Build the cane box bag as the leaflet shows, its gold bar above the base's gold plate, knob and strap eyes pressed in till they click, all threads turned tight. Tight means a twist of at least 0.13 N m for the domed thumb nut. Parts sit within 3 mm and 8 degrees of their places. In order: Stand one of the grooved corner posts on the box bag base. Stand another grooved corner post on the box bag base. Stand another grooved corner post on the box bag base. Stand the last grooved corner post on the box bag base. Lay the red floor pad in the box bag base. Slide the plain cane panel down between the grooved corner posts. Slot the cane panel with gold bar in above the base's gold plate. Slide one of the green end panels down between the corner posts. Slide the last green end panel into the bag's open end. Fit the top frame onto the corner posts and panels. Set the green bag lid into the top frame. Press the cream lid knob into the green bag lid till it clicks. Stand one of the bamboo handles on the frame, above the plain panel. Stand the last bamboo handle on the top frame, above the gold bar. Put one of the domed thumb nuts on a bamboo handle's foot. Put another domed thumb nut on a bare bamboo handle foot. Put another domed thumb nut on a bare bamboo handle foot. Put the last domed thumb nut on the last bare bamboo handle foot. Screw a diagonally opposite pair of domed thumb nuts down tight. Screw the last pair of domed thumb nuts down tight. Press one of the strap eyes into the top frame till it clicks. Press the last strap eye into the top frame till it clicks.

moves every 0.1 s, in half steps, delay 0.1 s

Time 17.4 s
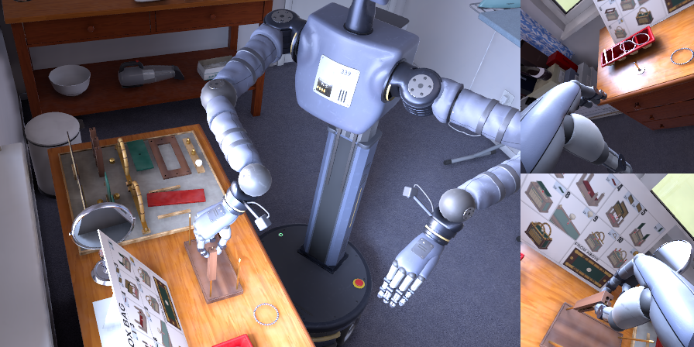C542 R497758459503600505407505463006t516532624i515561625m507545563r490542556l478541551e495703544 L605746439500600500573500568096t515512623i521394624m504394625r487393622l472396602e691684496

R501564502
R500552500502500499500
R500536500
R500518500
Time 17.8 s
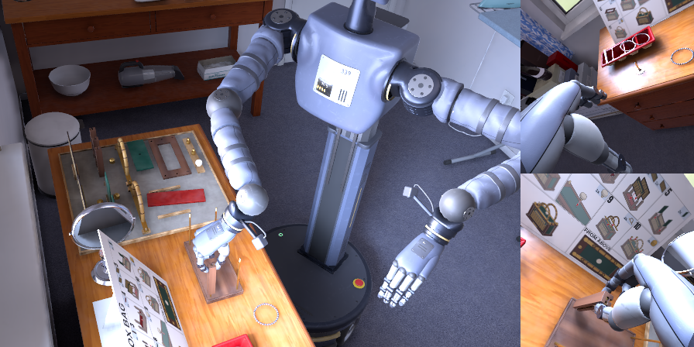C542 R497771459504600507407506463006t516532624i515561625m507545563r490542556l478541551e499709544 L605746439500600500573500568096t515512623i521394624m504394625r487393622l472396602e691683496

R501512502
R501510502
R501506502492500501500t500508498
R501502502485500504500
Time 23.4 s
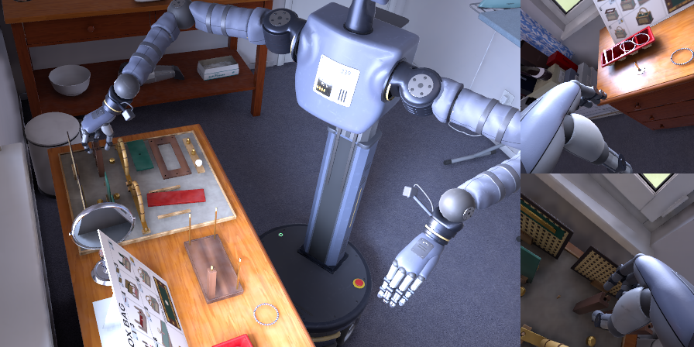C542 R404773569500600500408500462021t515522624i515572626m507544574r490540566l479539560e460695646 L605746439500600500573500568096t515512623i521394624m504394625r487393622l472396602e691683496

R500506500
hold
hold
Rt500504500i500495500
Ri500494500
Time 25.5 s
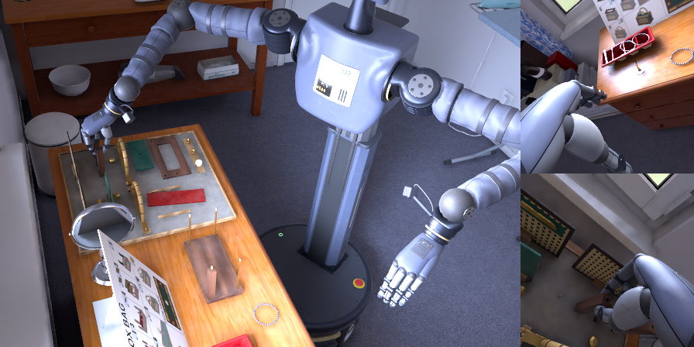C542 R404773569500600500408500462006t515530624i516558626m507544567r490540559l479539553e460695646 L605746439500600500573500568096t515512623i521394624m504394625r487393622l472396602e691683496

R516434487
R531422471
R550428455m500501498r500501499l500501499
R564444442
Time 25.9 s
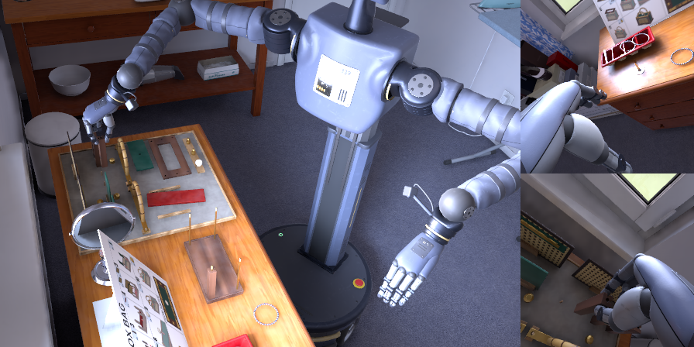C542 R410757563500600500407500462007t515530624i516558626m507544564r490541558l478540552e460692647 L605746439500600500573500568096t515512623i521394624m504394625r487393622l472396602e691683496

R571456433e485494465
R574462429r499502499l500501500
R576466428
R579472429
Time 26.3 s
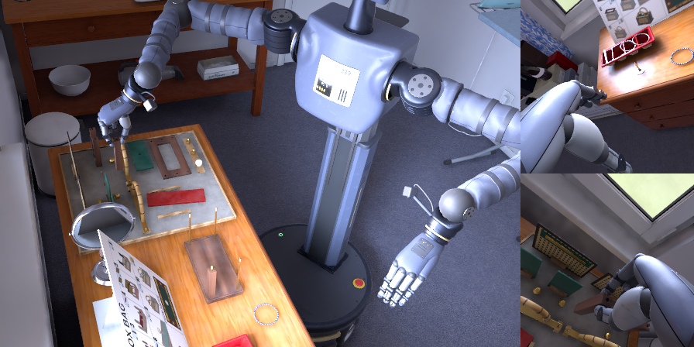C542 R427749548500600500407500462007t515530624i516558626m507545563r490543556l478542551e457692638 L605746439500600500573500568096t515512623i521394624m504394625r487393622l472396602e691683496

R579472429
R579476429
R578478428501500497500e488498420
R578480428e493496412
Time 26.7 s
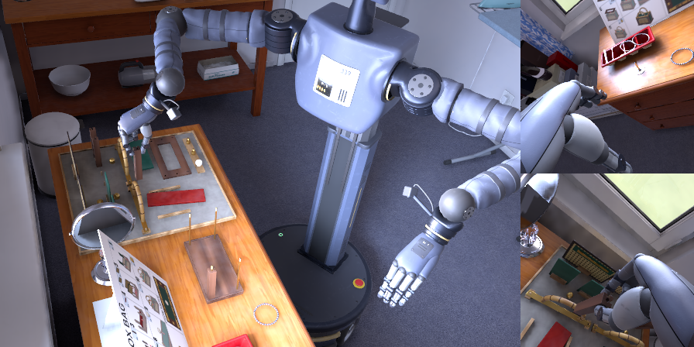C542 R444743532500600500407501462007t515530624i516558626m507545563r490543556l478542551e454693622 L605746439500600500573500568096t515512623i521394624m504394625r487393622l472396602e691684496

R578480428e499498405
R580482427e504496403
R580482427
R578482428
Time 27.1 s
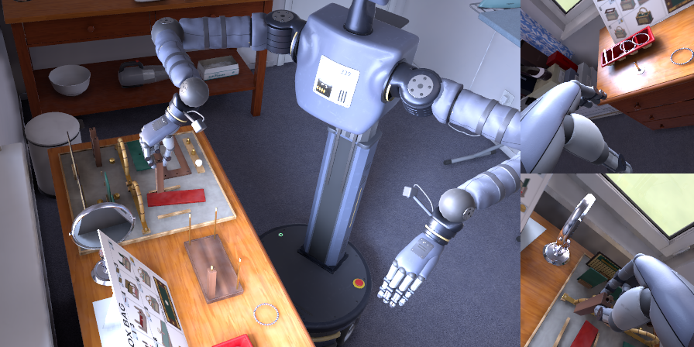C542 R461739516501600501407501462007t515530624i516558626m507545563r490543556l478542551e454693601 L605746439500600500573500568096t515512623i521394624m504394625r487393622l472396602e691684496

R579486429
R580488429
R580488427e540494400
R580488427e543490408
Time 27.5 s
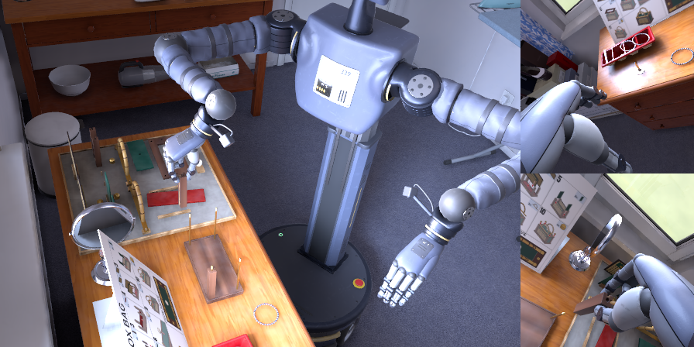C542 R478736500501600501407501462007t515530624i516558626m507545563r490543556l478542551e461692580 L605746439500600500573500568096t515512623i521394624m504394625r488393622l472396602e691683496

R580492427499500498500t502509498e549492412
R580494427
R580494427
R580498429500500500500
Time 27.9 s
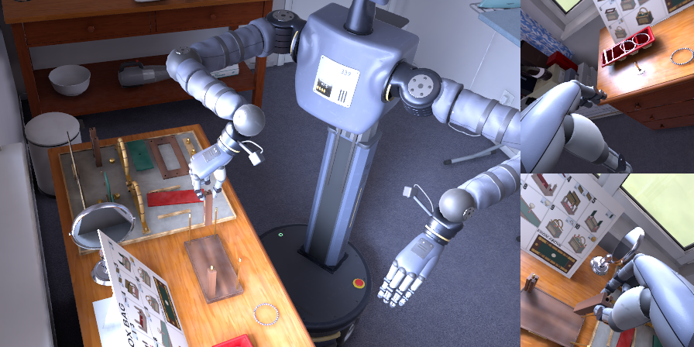C542 R496735484502600501407502462007t516530624i516558626m507545563r490543556l478542551e473691560 L605746439500600500573500568096t515512623i521394624m504394625r487393622l472396602e691684496

R578504432
R571510437e570496440
R552518454
R531522471
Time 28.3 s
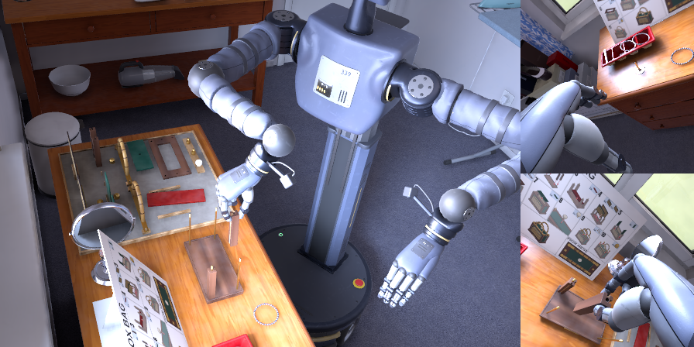C542 R511737471502600502407502463007t516530624i516558626m507545563r490543556l478542551e488691547 L605746439500600500573500568096t515512623i521394624m504394625r487393622l472396602e691684496

R512516488
R501506497
hold
hold
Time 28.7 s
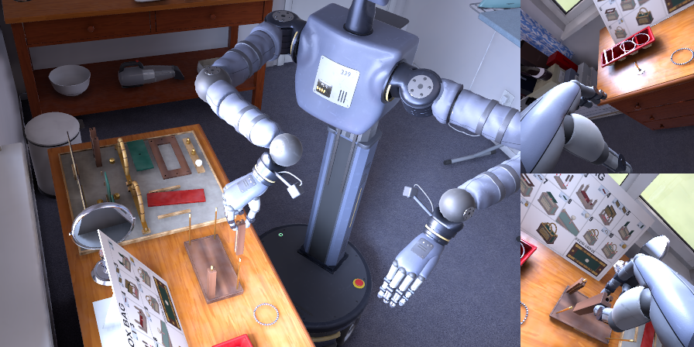C542 R512739469502600501407502462007t516530624i516558626m507545563r490543556l478542551e490693546 L605746439500600500573500568096t515512623i521394624m504394625r487393622l472396602e691684496

R506504493
R508508488e515492489
R506508489501500502500e515486489
R503504492e508484494
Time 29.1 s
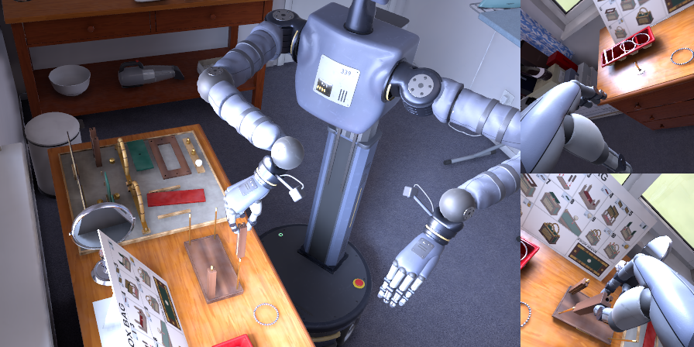C542 R513740467501600502407502462007t516530624i516558626m507545563r490543556l478542551e492691544 L605746439500600500573500568096t515512623i521394624m504394625r487393622l472396602e691683496

R502504495
R501500497
R500502500
R500504500
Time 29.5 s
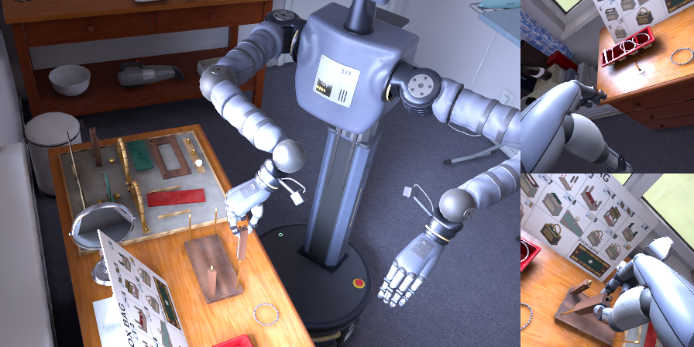C542 R514741466501600502407501462007t516530624i516558626m507545563r490543556l478542551e493690544 L605746439500600500573500568096t515512623i521394624m504394625r487393622l472396602e691683496

R500506500
R501508502
R499508503
R498508501
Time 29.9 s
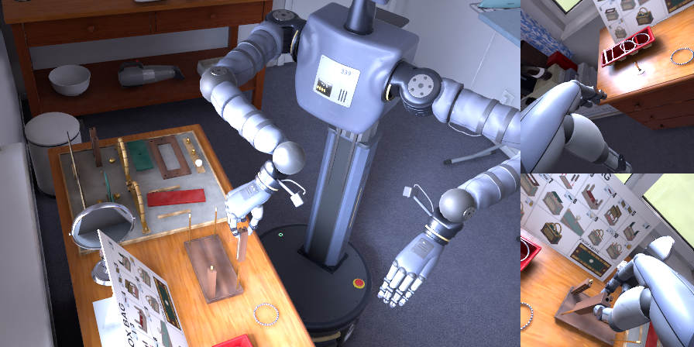C542 R514743466501600501407501462007t516530624i516558626m507545563r490543556l478542551e493691544 L605746439500600500573500568096t515512623i521394624m504394625r487393622l472396602e691683496

hold
hold
hold
R501522502501500502500
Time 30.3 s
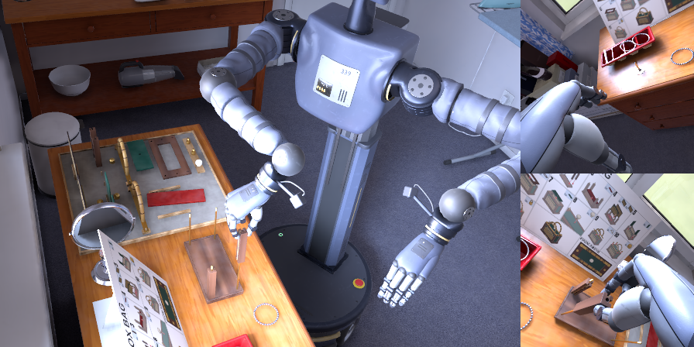C542 R514743466501600502407501462007t516530624i516558626m507545563r490543556l478542551e493692544 L605746439500600500573500568096t515512623i521394624m504394625r487393622l472396602e691683496

R501546502
R500562500500500504500
R500570500
R502572499502500504500
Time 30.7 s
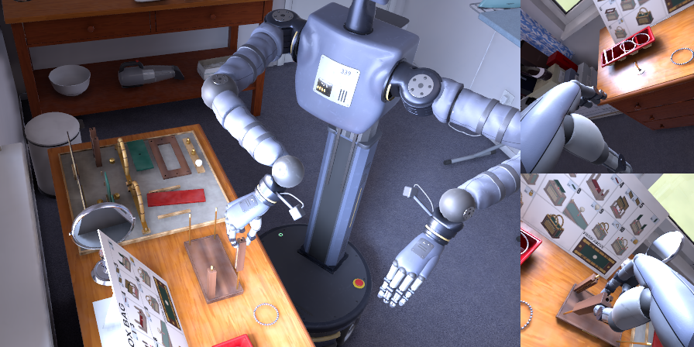C542 R514756466498600502407499463007t516530624i516558626m507545563r490543556l478542551e495699543 L605746439500600500573500568096t515512623i521394624m504394625r487393622l472396602e691683496

R500570500502500504500e516546502
R501564502e516548502
R501554502501500502500e515544504
R501532502e511532504
